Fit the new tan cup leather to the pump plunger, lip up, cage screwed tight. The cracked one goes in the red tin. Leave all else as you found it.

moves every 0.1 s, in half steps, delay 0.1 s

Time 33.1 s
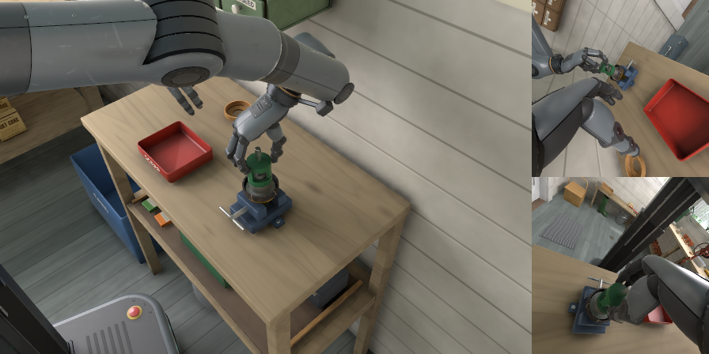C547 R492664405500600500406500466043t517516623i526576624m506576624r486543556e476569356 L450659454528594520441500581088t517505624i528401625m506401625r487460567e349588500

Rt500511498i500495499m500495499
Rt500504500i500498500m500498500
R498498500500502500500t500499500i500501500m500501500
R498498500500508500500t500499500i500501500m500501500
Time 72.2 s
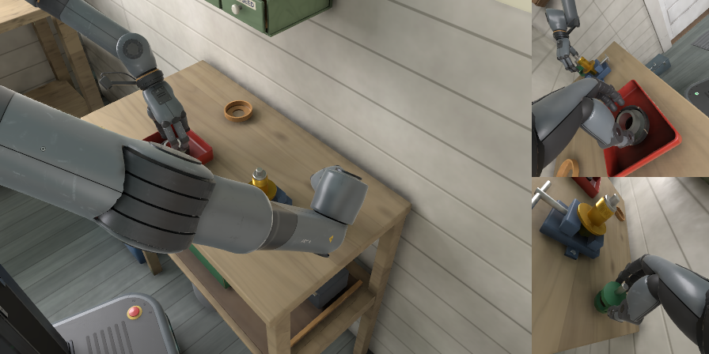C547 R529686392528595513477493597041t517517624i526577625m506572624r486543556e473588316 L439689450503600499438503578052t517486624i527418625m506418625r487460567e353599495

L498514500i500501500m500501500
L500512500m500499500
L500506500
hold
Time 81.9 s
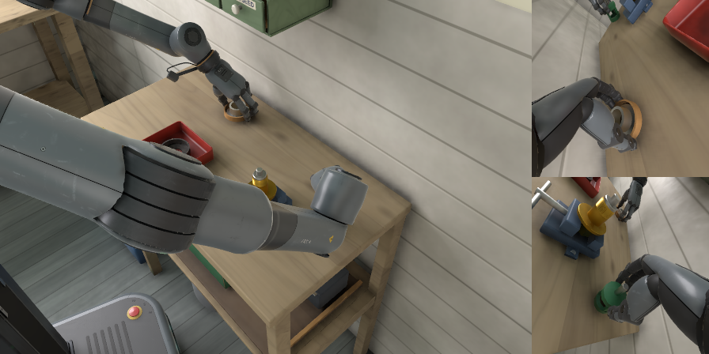C547 R529686392528595513477493597041t517517623i526577625m506572624r486543556e473588316 L477696488518596523421500562069t516497624i527412625m506412624r487460563e375608488

L502458496m500508499r500500497
L504452486r500500497
L503456476
L503468472r500499498
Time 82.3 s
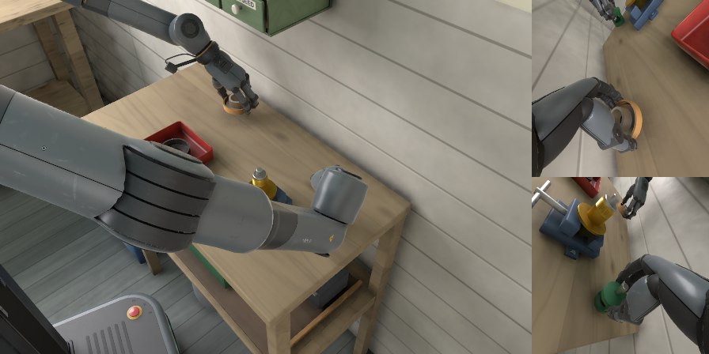C547 R529686392528595513477493597041t517517623i526577625m506572624r486543556e473588316 L478687485518596523421500562069t516497624i527412625m506412624r487460559e374601493

L503482474
L502494484
Lr500499499
hold
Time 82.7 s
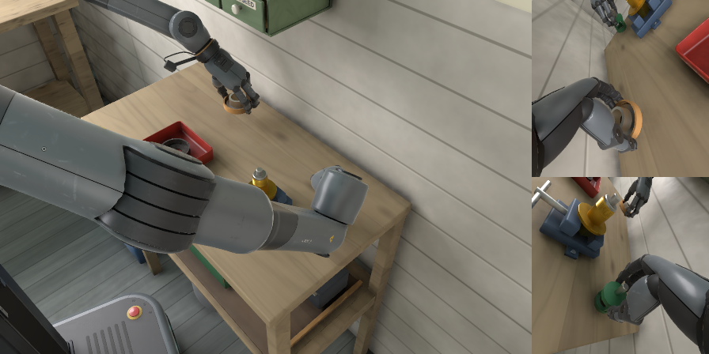C547 R529686392528595513477493597041t517517623i526577625m506572624r486543556e473588316 L478685482518596523422500562069t516497624i527412625m506413624r487458557e375599494

hold
L496494483
L494492463
L490488436
L485484411500502500500
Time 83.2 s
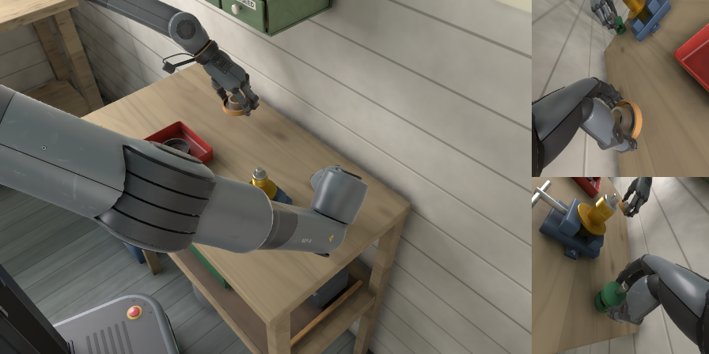C547 R529686392528595513477493597041t517517623i526577625m506572624r486543556e473588316 L477684477518596523421500562069t516497624i527412625m506413624r487458557e376596495

L481482395
L483478391e516492500
L491470392e502526486
L499460397500502500500e493552475
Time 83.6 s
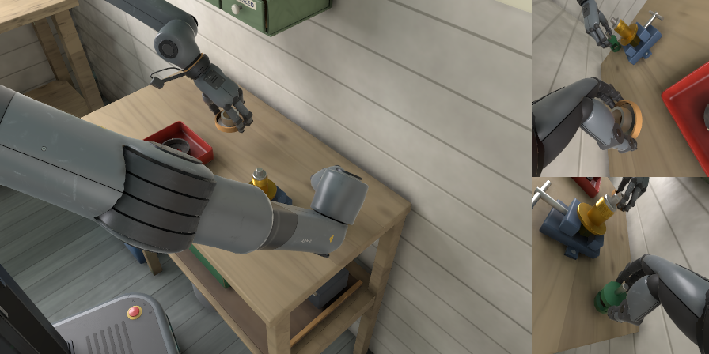C547 R529686392528595513477493597041t517517623i526577625m506572624r486543556e473588316 L474680454519596523422500563069t516497624i527412625m506413624r487458557e378595495

L510448402500502500500e496562465
L516444403e504568454
L520442404500502500500e513566445
L522446404e520566436
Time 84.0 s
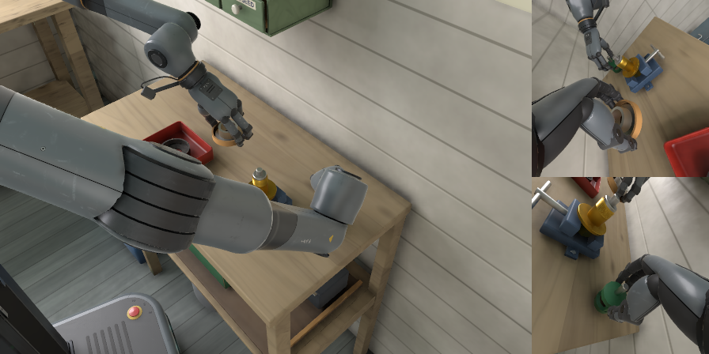C547 R529686392528595513477493597041t517517623i526577625m506572624r486543556e473588316 L477670433519596522423500564069t516497624i527412625m506413624r487458557e379609486

L532456407500502500500e531562425
L543470413500502500500e551540428
L552484420500502500500
L557494426500504500500
